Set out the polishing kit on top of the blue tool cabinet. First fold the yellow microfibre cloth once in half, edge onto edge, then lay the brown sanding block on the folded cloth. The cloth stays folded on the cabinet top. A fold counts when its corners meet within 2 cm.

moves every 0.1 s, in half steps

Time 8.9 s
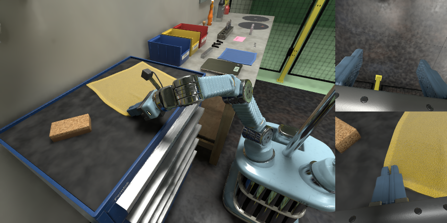C541 R466590354421555529534500594004e568591384 L660600262500600500587500451094e708582312

hold
R511488511498504498500
R521474522498506498500
R532458531498510498500
R538450536500512498500
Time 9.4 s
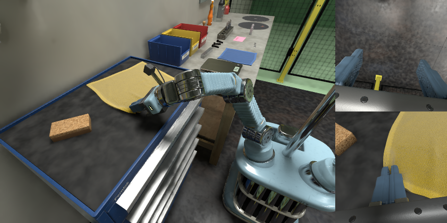C541 R468587357423556531537500593004e569590384 L660600262500600500587500451094e708582312

R543444539500516498500
R543440543500516500500
R545438543502516502500
R543438545505516506500
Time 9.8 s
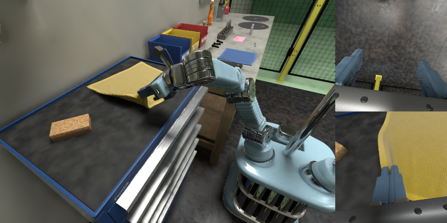C541 R476576365426556538546500589004e571589383 L660600262500600500587500451094e708582312

R543438545505518509500
R543436545508518513500
R545434543508518513500
R545438543510516513500
